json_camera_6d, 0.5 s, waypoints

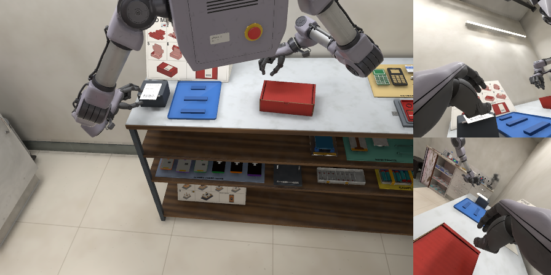R 263 -281 1438, -24 73 64, -97 -21 -12, 21, tips 15 29 124, 22 65 126, 5 65 125, -11 40 66, -27 38 60. L -281 -171 1407, 84 -15 51, 1 96 27, 33, tips 15 -23 125, 23 -71 126, 5 -71 125, -11 -40 66, -27 -38 60. Base. Camera 987, -9 -70 -71
{"right": {"position": [0.263, -0.281, 1.438], "rotation": [-0.047, 0.651, -0.758, -0.969, -0.215, -0.125], "gripper": 0.021, "thumb": [0.015, 0.029, 0.124], "index": [0.022, 0.065, 0.126], "middle": [0.005, 0.065, 0.125], "ring": [-0.011, 0.040, 0.066], "little": [-0.027, 0.038, 0.060]}, "left": {"position": [-0.281, -0.171, 1.407], "rotation": [0.536, 0.229, -0.812, 0.006, 0.962, 0.274], "gripper": 0.033, "thumb": [0.015, -0.023, 0.125], "index": [0.023, -0.071, 0.126], "middle": [0.005, -0.071, 0.125], "ring": [-0.011, -0.040, 0.066], "little": [-0.027, -0.038, 0.060]}, "base": [0.000, 0.000, 0.000]}

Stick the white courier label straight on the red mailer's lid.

{"right": {"position": [0.263, -0.281, 1.438], "rotation": [-0.047, 0.651, -0.757, -0.969, -0.215, -0.125], "gripper": 0.021, "thumb": [0.015, 0.029, 0.125], "index": [0.022, 0.065, 0.126], "middle": [0.005, 0.064, 0.125], "ring": [-0.011, 0.040, 0.066], "little": [-0.027, 0.038, 0.059]}, "left": {"position": [-0.268, -0.165, 1.458], "rotation": [0.530, 0.179, -0.829, -0.010, 0.979, 0.205], "gripper": 0.033, "thumb": [0.015, -0.022, 0.124], "index": [0.023, -0.071, 0.125], "middle": [0.005, -0.072, 0.125], "ring": [-0.011, -0.040, 0.066], "little": [-0.027, -0.038, 0.059]}, "base": [0.000, 0.000, 0.000]}
